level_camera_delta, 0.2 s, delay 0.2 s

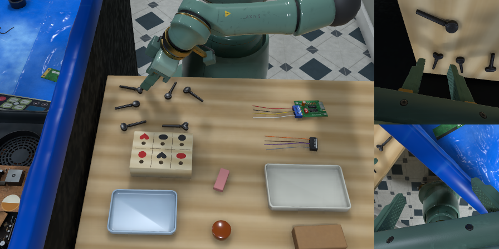R -182 517 825, 0 100 0, -82 0 57, 110. L -77 670 654, -48 87 12, -21 1 -98, 38. Camera 721, 1 79 61, 100 -2 0

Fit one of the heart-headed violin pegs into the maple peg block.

R500500500 L492508499498502502500
